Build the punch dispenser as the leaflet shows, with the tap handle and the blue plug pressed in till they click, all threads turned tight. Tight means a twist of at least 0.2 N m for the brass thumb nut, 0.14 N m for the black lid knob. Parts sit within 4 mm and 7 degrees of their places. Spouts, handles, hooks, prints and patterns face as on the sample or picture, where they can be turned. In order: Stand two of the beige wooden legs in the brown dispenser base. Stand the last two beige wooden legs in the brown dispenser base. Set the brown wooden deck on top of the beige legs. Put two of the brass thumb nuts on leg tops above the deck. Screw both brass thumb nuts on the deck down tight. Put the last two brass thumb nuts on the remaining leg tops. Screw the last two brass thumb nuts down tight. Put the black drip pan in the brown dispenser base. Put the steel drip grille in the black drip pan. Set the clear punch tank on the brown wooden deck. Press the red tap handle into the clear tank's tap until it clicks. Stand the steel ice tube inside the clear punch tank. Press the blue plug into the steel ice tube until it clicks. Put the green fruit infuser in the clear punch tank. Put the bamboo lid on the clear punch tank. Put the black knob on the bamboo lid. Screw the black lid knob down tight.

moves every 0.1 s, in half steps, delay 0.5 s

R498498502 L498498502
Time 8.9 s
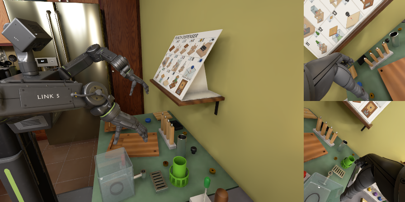C520 R480574359500600500596500530081t513490603i518589604m503590605r489590602l476588586e403518301 L480564459500600500404500470081t513510603i518411604m503410605r489410602l476412586e406509508

hold
R496500499502500500500
R497502495504502501500e497514493
R495504493508504500500e492524488
R495506493512504500500e491536484
R497510495516504501500e493546482
R498514500520504504500e496556481
R498518510522502504500e503562484
R500520522526498505500e507570485
R501522539526494505500e518580489
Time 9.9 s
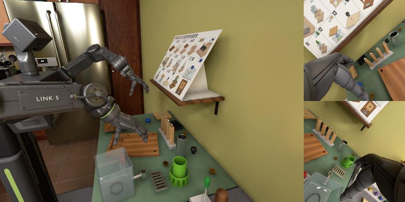C520 R480575359500600502596500529081t513490603i518589604m503590605r489590602l476588586e402520300 L480564459500600500404500470081t513510603i518411604m503410605r489410602l476412586e406509508

R502520555526488505500e533578498
R502518574524482504500e544572504
R501512590522478502500
R501506602518474501500e567558523
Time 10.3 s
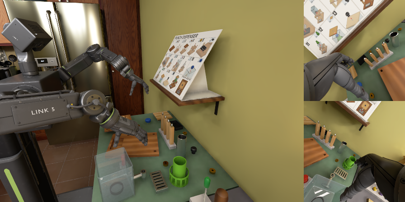C520 R480577358498599513596498526081t513490603i518589604m503590605r489590602l476588586e401528297 L480564459500600500404500470081t513510603i518411604m503410605r489410602l476412586e406509508

R497498609512470500500e573538532 Le500496498
R495490611507466497500e580518540 Le500498498
R491484612499464494500e583494546 Le500502500
R490478608493462493500e582472550 Le502504498
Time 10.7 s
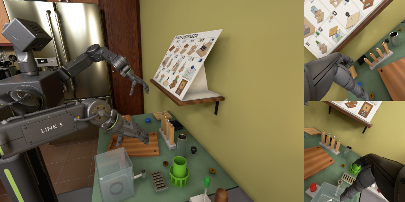C520 R480580367494596528595497531081t513490603i518589604m503590605r489590602l476588586e405540297 L480564459500600500404500470081t513510603i518411604m503410605r489410602l476412586e406509508

R491478590486466489500e570454550
R492476572482470488500e560442548
R494476554478476486500e548434546
R497476538476480485500e536426544
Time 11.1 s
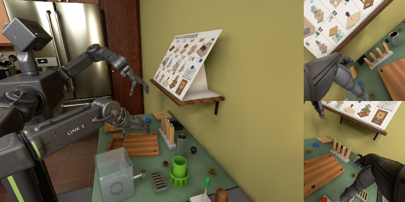C520 R481581383489593535589494545081t513490603i518589604m503590605r489590602l476588586e416548301 L480564459500600500404500470081t513510603i518411604m503410605r489410602l476412586e406509508

R499476524474484485500e525428537
R504476513476488485500e516430534
R506478503478492486500e507436528
R507480497480496488500e502442523
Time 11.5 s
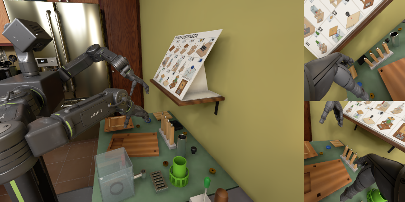C520 R480578400487596526577493563081t513490603i518589604m503590605r489590602l476588586e428542309 L480564459500600500404500470081t513510603i518411604m503410605r489410602l476412586e406509508

R505484495483498491500e501456518
R505486495489498492500e499468514
R503492496493500495500
R500494498496500497500
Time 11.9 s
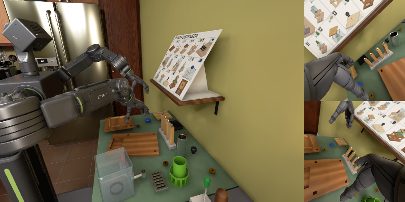C520 R480575404493599511570497572081t513490603i518589604m503590605r489590602l476588586e433531315 L480564459500600500404500470081t513510603i518411604m503410605r489410602l476412586e406509508

hold
hold
hold
hold
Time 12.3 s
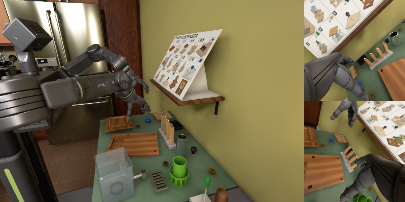C520 R482572403499600502568500573081t513490603i518589604m503590605r489590602l476588586e433523318 L480564459500600500404500470081t513510603i518411604m503410605r489410602l476412586e406509508

hold
R493498503
hold
hold
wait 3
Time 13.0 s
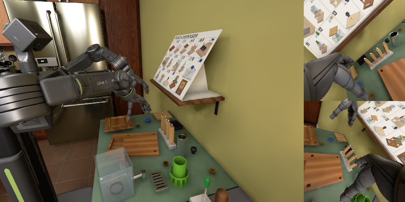C520 R482572403500600500568500573081t513490603i518589604m503590605r489590602l476588586e433521318 L480564459500600500404500470081t513510603i518411604m503410605r489410602l476412586e406509508

Li501500500r500513501l500504502
Li502500500m501500500r500537494l502524506
Lm502500500r502553471l505549493
Lr502542456l506551470
Lr502521463l504531460
Ll501508470
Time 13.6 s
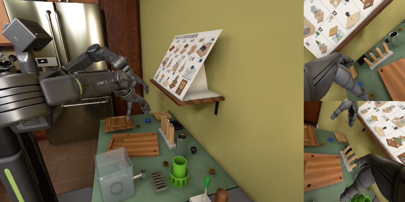C520 R482572403500600500568500573081t513490603i518589604m503590605r489590602l476588586e433521318 L480564459500600500404500470081t513510603i518411604m503410605r489410602l476412586e406509508

Ll500500489
Lr500500496l500500496
Ll501500498
Ri501500500r500487501l500496502 Lr500500498
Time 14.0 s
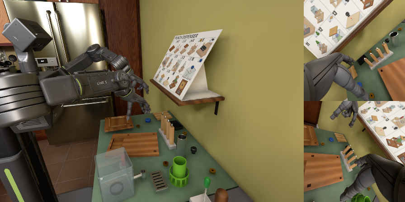C520 R482572403500600500568500573081t513490603i518589604m503590605r489590602l476588586e433521318 L480564459500600500404500470081t513510603i520411604m505410605r491465569l482466572e406509508

Ri502500500m501500500r500463494l502476506 Lr500500499
Rm502500500r502447471l505451493
Rr502457456l506449470
Rr502481462l504469460
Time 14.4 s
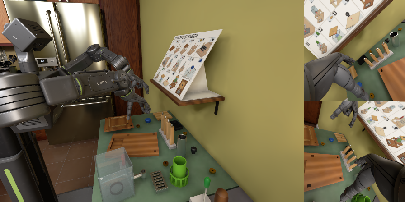C520 R482572403500600500568500573081t513490603i518589604m503590605r489590602l476588586e433521318 L480564459500600500404500470081t513511603i520411604m505410605r491467558l482468551e406509508

Rr501496481
Rl500500489
Rr500500498 L496500501
R498506502r500500497l501501498e502508502 L496508501e502512500
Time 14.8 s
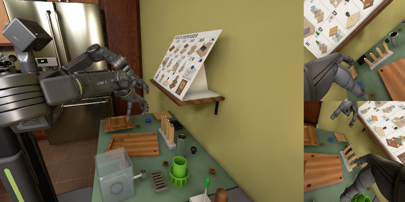C520 R482572403500600500568500573081t513490603i520589604m505590605r490544587l479551588e433521318 L480564459500600500404500470081t513511603i520411604m505410605r491467556l482468550e406509508

R498520502r500500498l501500498e502522502 L498522502e502526500
R498536502r500500498e502538502 L498536502e502540500
R498542502l500500499e502544502 L498542502e502546500
R498536502e502540502 L498536502e502540500
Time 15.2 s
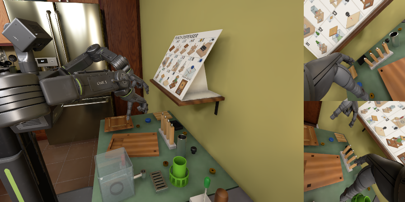C520 R482572403500600500568500573081t513489603i520589604m505590605r492533559l482532552e433521318 L480564459500600500404500470081t513511603i520411604m505410605r491467556l482468550e406509508

hold
R496508501 L496508501
hold
hold
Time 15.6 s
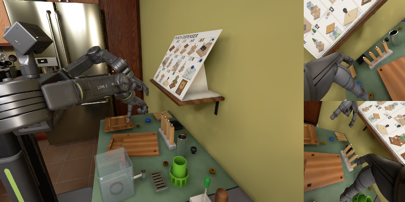C520 R482576403500600500568500573081t513489603i520589604m505590605r492534556l483532551e433524318 L479569459500600500404500470081t513511603i520411604m505410605r491467556l482468550e406512508

hold
R502500502i500499500 L502502500i500501500
R515506509502506498500t500506501i500491501m500494500 L516510503499500496500t500494501i500509501m500506500
R535514521507512497500t500511501i500486501m500488500e525512521 L536524505498502491500t500489501i500514501m500512500
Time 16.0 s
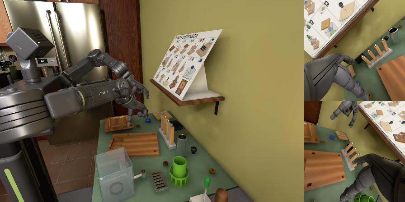C520 R482579403500600500568500573081t513489603i520589604m505590605r492534556l482533550e433529318 L479572459500600500404500470081t513511603i520411604m505410605r491467556l482468550e406517508

R561524534511522496500t500511501i500486501m500488500 L559542509494504487500t500489501i500514501m500512500
R581530544513528494500t500513500i500488500m500488500 L581556511493504482500t500487500i500512500m500512500
R594536551516532493500t500512500i500490500m500488500 L593566514492504480500t500488500i500510500m500512500
R598536553518534491500t500511500i500496500m500489500 L599570515492504478500t500489500i500504500m500511500e540566481
R599538556518536491500t500506500i500496500m500495500 L597570512492504476500t500494500i500504500m500505500e539568477
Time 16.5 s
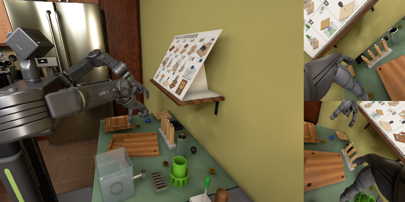C520 R482580403500600500569500573081t513490604i520586605m505589605r492534556l482533550e433529319 L480573459500600500404500470081t513510604i520414605m505411605r491467556l482468550e406517508

R599538556518536491500t500504500 L595566512492504476500t500496500e538570473
R599538556518536491500t501518497i500489498m500492498r500500498l500500499 L581556511494504478500t501482497i500511498m500508498r500500498l500499499e533566474
R596536553518534491500t500502500i500498500m500498500r500500499l500501500 L563544510495504483500t500498500i500502500m500502500r500500499l500499500e525554478
R581530546514530490500t500498500i500501500r500500501l500500501 L537528507t500502500i500499500
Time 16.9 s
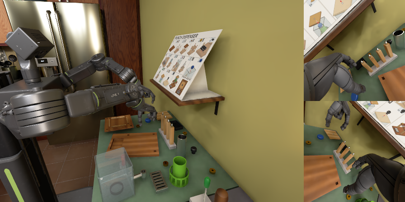C520 R495584410502600507578494562053t513506604i520570605m505573605r492534556l482533550e440531326 L493581460508600496404507472053t513494604i520430605m505427605r491467556l482468550e411525507

R562522536512522492500r500500501l500500501 Lm500497501l500500501
R536512523507514495500
hold
hold
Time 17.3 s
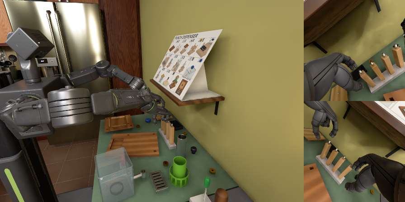C520 R512591419508598515589486544038t513515604i520564605m505567605r492534555l482533550e449534339 L509592462520598492405517474038t513485604i520436605m505433605r491467556l482467550e418536502

R500498500500502498500
hold
hold
hold
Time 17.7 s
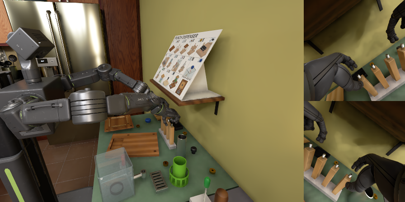C520 R524596426514597521593480530039t513513604i520565605m505565605r492534556l482533550e454539349 L515596462524597490405521475040t513487604i520435605m505434605r491467555l482467550e419540501

hold
hold
L496496501
hold
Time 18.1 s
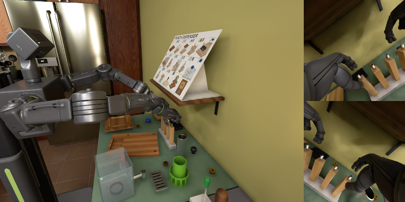C520 R525596426515597521594480529040t513513604i520565605m505565605r492534556l482533550e454539350 L515596462524597490406521475040t513487604i520435605m505434605r491467555l482467550e419540501

hold
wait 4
R498516502t500506500i500495500m500495500 L496516499498498500500t500494500i500505500m500505500
R498534502 L498534500
R498546502500498500500m500495500e506524509 L498548500m500505500
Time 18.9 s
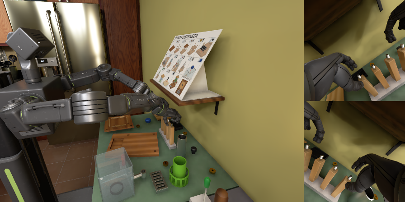C520 R525596426515597521594479529040t513513604i520565605m505565605r492534556l482533550e454539350 L515596462524597490406521475040t513487604i520435605m505434605r491467555l482467550e419540501

R498546502t500504500i500495500m500495500e506524509 L498548500t500496500i500505500m500505500
R496532499t500504500i500495500m500495500e506518509 L498534500t500496500i500505500m500505500
R496516499i500495500m500495500e503508507 L496518499m500505500
Rt500504500i500495500m500495500 Lt500496500i500505500m500505500
Rt500504500i500495500m500495500 Lt500496500i500505500m500505500
Rt500504500i500495500m500495500 Lt500496500i500505500m500505500
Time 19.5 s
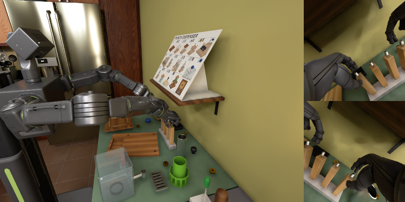C520 R525600426515597521594479529030t513518604i520561605m505561605r492534556l482533550e455542350 L515600462524597490406521474030t513482604i520439605m505439605r491467555l482467550e420542501

Rt500499500i500499500m500494500 Lt500501500i501500500m500505500
Rt500504499i500498499m500498499 Lt500496499i500502499m500502499
Rt501510498i499496499m500497498r500500498l500500498 Lt500490498i499504499m500503498r500499498l500500498
Rt501516496i499494498m500496497l501500498 Lt501484496i499507498m500505497r500500497
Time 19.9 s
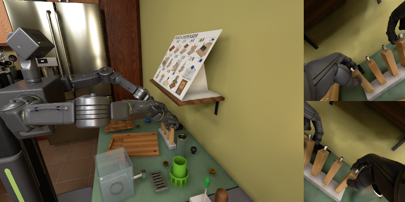C520 R525605426515597521593479529021t513522604i520555605m505555605r492534556l482533550e455543350 L515605462524596490406521474021t513478604i520444605m505445605r491467555l482467550e420545500

Rr500500497 Lt501486496i499506498l501500498
Rt501514496i499492498m500493497l501501498 Lt501486496i499508498m500507497r500500498l501500498
Rr500500498l501500498 Lr500500498
Rr500500498 Lr500500498l500500498
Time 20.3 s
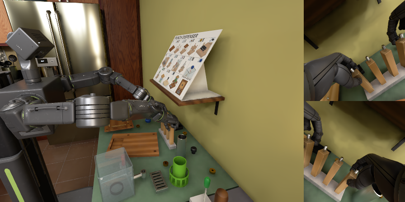C520 R525604426515597521593479529018t513521605i520553605m505551606r492534556l482533550e455543351 L515604462524596490406521474018t513478605i520447605m505448606r491467555l482467550e420545500

Rm499493497r500500498l500500498
R494488499500502500500 L492488499500502500500r500500498l500500498
R487468493500504500500r500500498l500500498 L483472491500506500500
R465458481500510500500 L462464474500514500500e487468516
R433462459500520500500r500500498l500500498 L434466453500528500500m499507497r500499498l500499498
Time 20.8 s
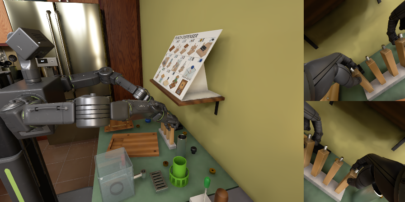C520 R525605426515597521593480529016t513524604i520552606m506552605r492534552l483533547e455543351 L515605462524597490406521474016t513476604i520447606m506448605r492467552l482467547e420545500

R405474441500528500500 L421480442500534500500
R393484433500534500500e468490425 L425494445500532500500
R400496438500530500500t501514496r500501499l500501499e471496438 L446502461500522500500
R421510452500524500500e480502457 L469504480
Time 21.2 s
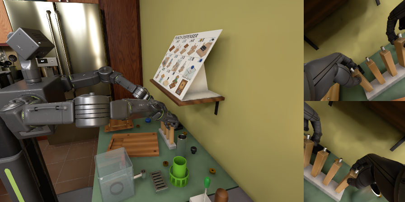C520 R524602425515597521594480528016t513524605i520552606m505552605r492534550l482533545e455542350 L513602461524597489405521476016t513476604i520448606m506448605r492467550l482467545e420544501

R447516470500516500500e490508478 Lr500499499l500499499
Re496506489
R487506493r499501499l500501500 L496500499500502500500
hold
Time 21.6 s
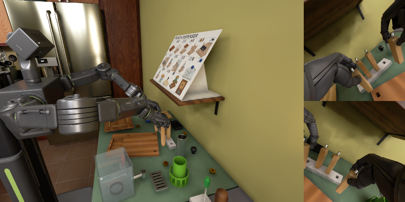C520 R510598416518597519597479513016t513524605i520552606m505552605r492534549l482533544e450540339 L502599453522596486403521492016t513476605i520448606m505448605r492466548l482466544e417539506

Lr499499500
hold
L498498502
hold
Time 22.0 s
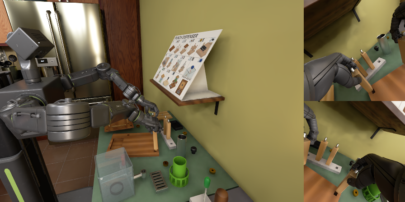C520 R502600411520596517598479504016t513524605i520552606m505552605r492534548l482534543e447540333 L500600451521597485402521495016t513476605i520448606m505448605r492465547l481465543e416539507

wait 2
R498500500502500502500 L498500502497498504500
R498502500503500505500 L500502502495496505500
R498504498505498507500 L500504502493494507500
R498506500505498507500 L500504502493492507500
R500510500 L500510500
R498514500 L498514500
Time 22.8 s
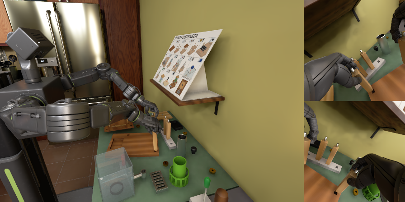C520 R501600411520597517598479504016t513524605i520552606m505552605r491535547l482535543e447540333 L500600451521597485402521496016t513476605i520448606m505448605r491464547l481465543e416539507

L498512502
hold
hold
hold
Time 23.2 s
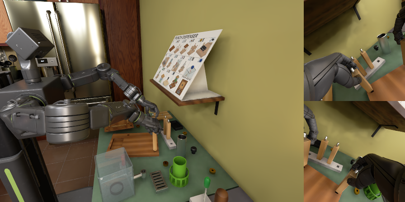C520 R501601410517597519598482504016t513524605i520552606m505552605r491535547l482535543e447541332 L500601451518597482402517492016t513476605i520448606m505448605r491464547l481465543e416539507

L498502500
hold
R500504500t503525490i498487495m499489496r500501500 L498504500t503475490i498513495m499512495r500500501l501501501
R500510500t505539479i497479490m499482491r500501501l500500501 L498508500t506462479i497521491m499519491
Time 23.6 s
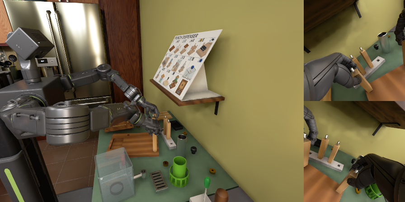C520 R501603410516597520598483504016t513524605i520552606m505552605r491535547l482535543e447542332 L500603451518597482402516491016t513476605i520448606m505448605r491464547l481465543e417541507

R498514500t507544472i496476488m499478488r500501500 L498514500t507456472i496524488m499522488
R498518500i497475487l501500500 L500518502i498525488r500500499
R500522500l500500499 L500522502i501526487l500499499
R500524500t505542473 L500526502r500499499
R500528500i496474487 L502528500t506459473m500522488e505510493
R502530500 L502530500
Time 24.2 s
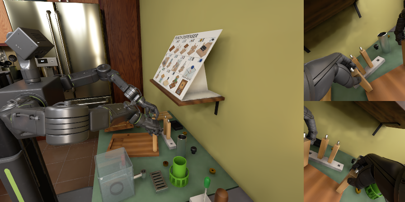C520 R501603410516597520598483504014t513525604i518552605m504551605r491536548l482535543e447542332 L500603451518597482402516491014t513474604i515448605m503448605r491464548l482466543e417541507

R502526500 L500528500
Rt506542473i496475488m499477487 L500522500
Li497525488m498523487
hold
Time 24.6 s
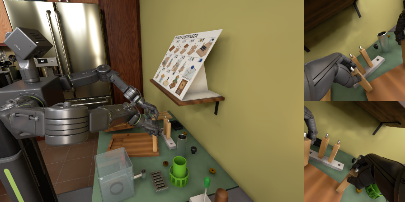C520 R501604410516597520598482504013t514526604i519553605m505552605r491536547l481535543e447543332 L499604451518597481402517491013t514474604i519447605m504448605r491464547l482465543e417542507

hold
R500508500t503532484i498481493m499483492 L502508500t503469484i498518493m498517492
R500498500t501510497i500494498m500495498e500490502 L502496500t500490497i500506498m499505498
R500496502t500499500i500501500m499500500 L500496500t500501500i501500500m501500500
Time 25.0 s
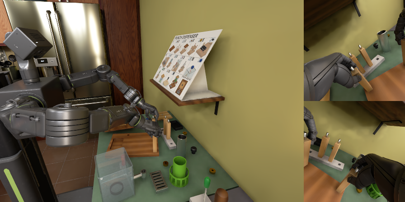C520 R501605410517596520598482504013t514527604i520553606m505552605r491536547l481535543e448544332 L500605451519597482402517491013t515473604i519447605m505448605r491464547l482465543e417543506

R500496502t499499500i500501500m499501500 L500496500t501501500i501499500m503499500
Rt499499500i499502500m499502500 Lt501501500i500498500m501498500
Rt500499500i500502500m500502500 L496496499t500501500i500497500m500497500
Rt500495500i500506500m499506500r500500501l500500501 Lt500505500i500494500m500494500r500500501l500500501
Rt499489500i501510500m500510500r500499504l501499503 Lt499510500i501491500m500491500r500502503l500501503
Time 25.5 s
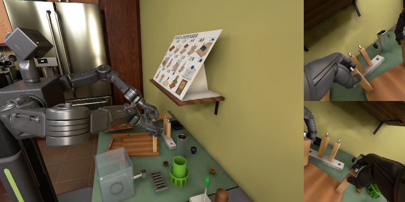C520 R501605410516597520598483504015t515525604i519553606m507552605r491536547l481535543e448544332 L500605451518597482402516491015t514475604i518447605m504448605r491464547l482465543e417542506

Rt499492500i501507500m500508500r500498505l501497504 Lt499508500i501493500r500502506l501503504
Rr500499503l501499503 Lr500501503l500501503
Rr500500502 Lr500500502l501502503
Rt499500500r500500502l500500501 Lt499500501r500500502
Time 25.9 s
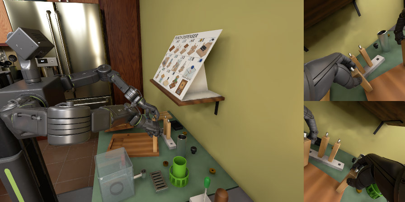C520 R502605410515597520598483504020t514523604i519556606m506555606r491536547l481535543e447543332 L500605451518597482402516491020t515477604i519444606m506445605r491464547l482465543e417542506

R498486502t499498500i500502499m500502499l500500501 L498486502t499502501i500498500m500498500r500500503l501501502
R498462502l500500501 L498460502r500500502
R507436495496496499500m500502500r500500502l500500501 L510428502504494501500r500500502l500500501
R528416483491490496500i500501500l500500501 L530404502510486500500l500500501e506446460
R553422465485482493500l500500501 L555416498518478499500
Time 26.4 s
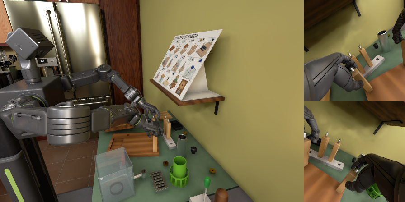C520 R502605410516597520598483504036t513514604i520564606m506564606r491535552l482533547e447542332 L500605451518597482402516491037t514485604i520436606m506437605r491465552l482467547e417541507

R578446452479474492500r500499501l501500501e489474494 L576458494525470499500
R585472447478472490500l501500501e496484501 L579502491527468499500
R578488454478476490500 L569534491525472499500e545554394
R555492468483482491500l500500501 L548538493519480497500e531560422
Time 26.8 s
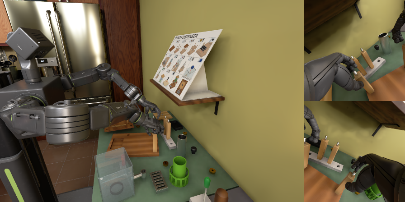C520 R502600410516597520598483505040t513513604i520565605m506565605r491535554l482533548e447540331 L501600451518597482402516490040t513487605i520435606m506435605r492466554l482468549e416539506

R528494483 L523528498
hold
L498504502
hold
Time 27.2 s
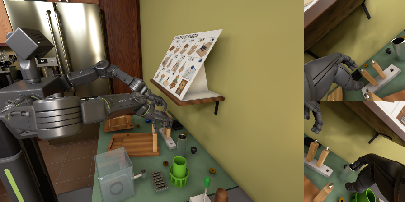C520 R513590403517598512596481519041t512513604i520566605m506566605r492534555l482533549e444536330 L512591451519598496404518478040t513487605i520434606m506435605r492466555l482468550e421535492

hold
hold
R498498502
hold
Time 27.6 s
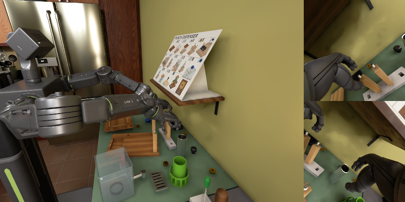C520 R520589399520598506594479528041t512513604i520566605m506566605r492534556l482533550e444535330 L518596450519598506406520471040t513487605i520434606m506435605r492466555l482468550e425542483

L497500504
hold
hold
hold
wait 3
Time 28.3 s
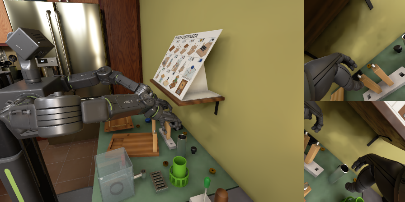C520 R520589399520598506594479528041t512513604i520566605m506566605r492534556l482533550e444535330 L518596450520598506407521471040t513487605i520434606m506435605r492466555l482468550e425542483

L496514501500498500500t500494500i500506500m499505500e504524499
L496532501e506538499
L496546501t500494500m500505500e506550501
L496546499t500494500i500506500m500505500e504550501
L496532501t500494500i500506500m500505500e502540502
L496516501t500494500i500506500m500505500e502522498
Lt500494500i500506500m500505500
Lt500494500i500506500m500505500
